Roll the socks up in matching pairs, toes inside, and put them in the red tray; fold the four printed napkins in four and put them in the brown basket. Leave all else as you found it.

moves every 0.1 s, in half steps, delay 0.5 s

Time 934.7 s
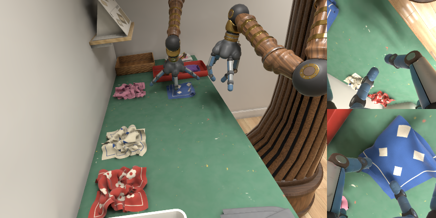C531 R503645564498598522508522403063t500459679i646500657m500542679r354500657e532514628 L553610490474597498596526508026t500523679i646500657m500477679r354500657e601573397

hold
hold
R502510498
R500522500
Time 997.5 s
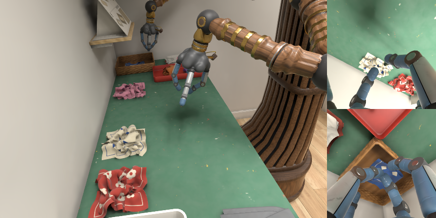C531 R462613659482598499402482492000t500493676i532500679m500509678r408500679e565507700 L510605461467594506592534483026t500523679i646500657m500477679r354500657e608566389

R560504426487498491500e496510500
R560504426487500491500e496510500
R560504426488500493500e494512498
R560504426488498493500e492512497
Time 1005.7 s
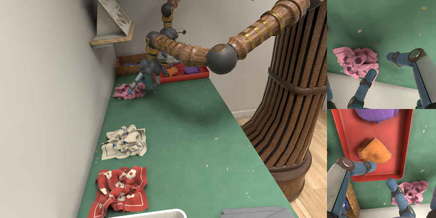C531 R495617622494599491435489424039t500471679i646500657m500529679r354500658e564505698 L461634542476594524567534434039t500529679i646500657m500471679r354500657e544569444

hold
hold
hold
hold
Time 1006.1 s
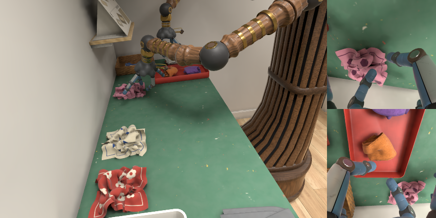C531 R492618626493599489442487420039t500471679i646500657m500529679r354500658e567507701 L456638548477594524563533430039t500529679i646500657m500471679r354500657e541569452

hold
R504498496
hold
hold
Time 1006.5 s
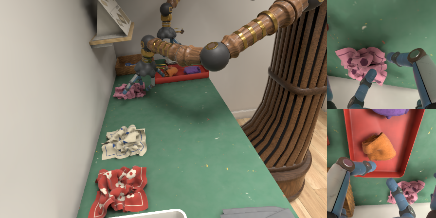C531 R493618626492599489442486420039t500471679i646500657m500529679r354500658e567506701 L456637548477594525563534431039t500529679i646500657m500471679r354500657e541569451

hold
L498506502494510500500
L494512506486520503500
L493514510482522503500
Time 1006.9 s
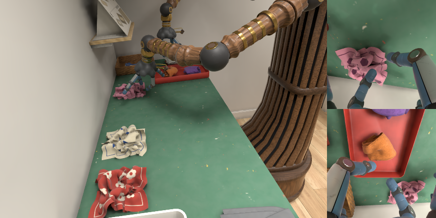C531 R493618626492599489442486420039t500471679i646500657m500529679r354500658e567506701 L456637548477594525563534431039t500529679i646500657m500471679r354500657e541569451

L495514508482522503500
L495514508484522503500
L495514508484522503500
L494514506482522503500
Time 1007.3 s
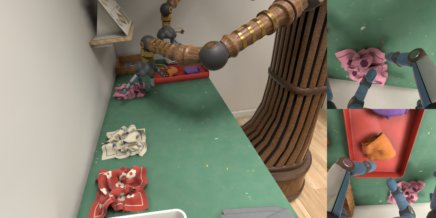C531 R493618626492599489442486420039t500471679i646500657m500529679r354500658e567507701 L455639549478595522558531424039t500529679i646500657m500470679r354500657e539568454

L495514508482522503500
L495514510484522503500e485484543
L495514508484520503500
L494514502490514501500
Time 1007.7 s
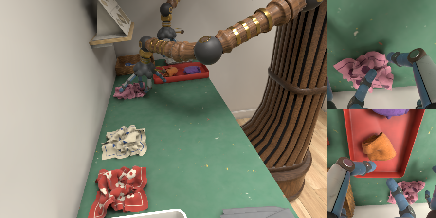C531 R493618626492599489442486420039t500471679i646500657m500529679r354500658e567506701 L453643551479597513543521412039t500529679i646500657m500471679r354500657e536565462

L496516500496506496500
L496516496500502494500
L494514498500502494500
L494516498498502494500
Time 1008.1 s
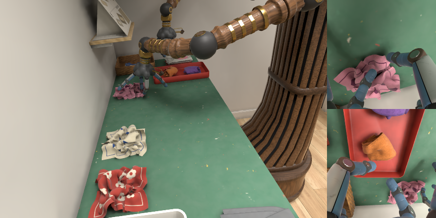C531 R493618626492599489442486420039t500471679i646500657m500529679r354500658e567506701 L451646553479598504527510404039t500529679i646500657m500471679r354500657e533561470

L496516498498500492500
L496516498500500492500
L496514498500502494500
L498508498
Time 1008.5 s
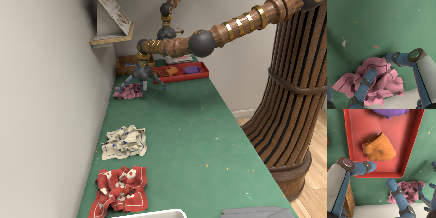C531 R493618626492599489442486420039t500471679i646500657m500529679r354500658e567506701 L450650553483598503524507403039t500529679i646500657m500471679r354500657e532562475

hold
hold
L502500498t500491501
Lt500490501
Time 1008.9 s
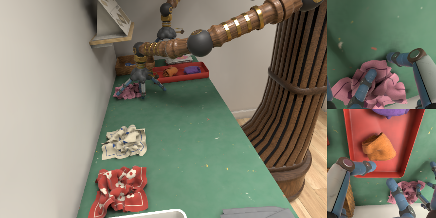C531 R493618626492599489442486420039t500471679i646500657m500529679r354500658e567506701 L448654553489599502523504403039t500529679i646500657m500471679r354500657e532563481

hold
hold
hold
hold
hold
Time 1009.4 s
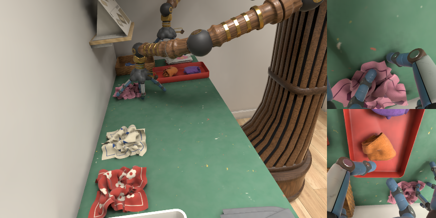C531 R493618626492599489442486420039t500471679i646500657m500529679r354500658e567506701 L448654552489599501523504403035t500525680i646500657m500471679r354500657e532563481

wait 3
L502500500
hold
L504498500t500498500
L504498500t500498500
Lt500496500
Lt500496500
Lt500495500
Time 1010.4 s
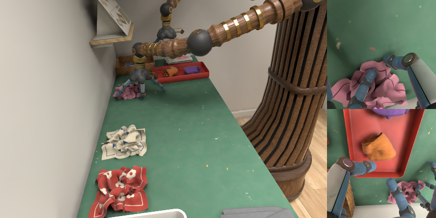C531 R493618626492599489442486420039t500471679i646500657m500529679r354500658e567506701 L448654552489599501523504403029t500519680i646500657m500471679r354500657e532563482

Lt500495500
Lt500495499
Lt500495499
hold
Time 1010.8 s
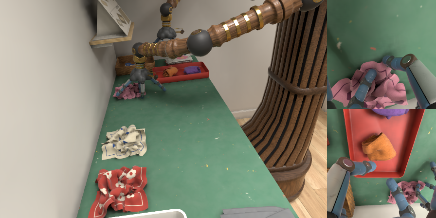C531 R493618626492599489442486420039t500471679i646500657m500529679r354500658e567506701 L448654553489599502523504403026t500516680i646500657m500471679r354500657e532563481

hold
hold
Lt500492495m500507500
Lt500494495m500512496
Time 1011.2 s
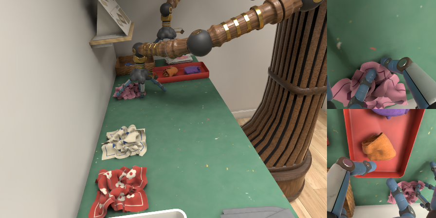C531 R493618626492599489442486420039t500471679i646500657m500529679r354500658e567506701 L448654553489599502523504403020t500510679i646500657m500471679r354500657e532563481

Lt500497497m500512496
Lm500513494
Lm500512495
Lm500512495
Lm500512495
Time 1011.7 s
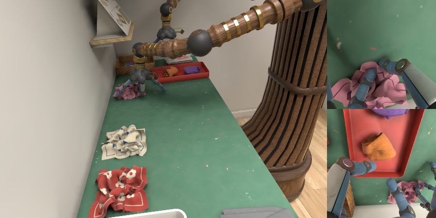C531 R493618626492599489442486420039t500471679i646500657m500529679r354500658e567506701 L448654553489599502523504403007t500502675i646500657m500476679r354500657e532563481

Lm500512494
Lm500513493
Lm500513492
Lm500513492
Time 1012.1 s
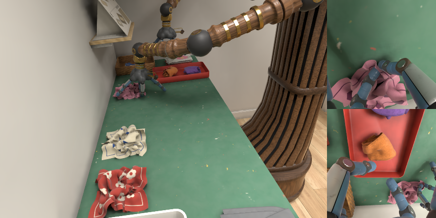C531 R493618626492599489442486420039t500471679i646500657m500529679r354500658e567506701 L448654553489599502523504403000t500505676i646500657m500486675r354500657e532563481

Lm500513492
Lm500513492
Lm500513492
Lm500513492
L504496496m500513492
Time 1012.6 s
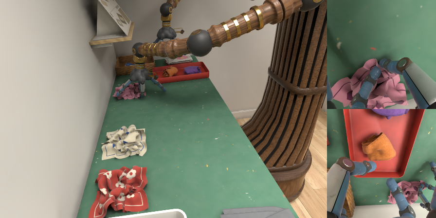C531 R493618626492599489442486420039t500471679i646500657m500529679r354500658e567506701 L448654553489599502523504403000t500508678i646500657m500489674r354500657e532563481

hold
Lm500513491
Lm500513491
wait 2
L502498498m500513492
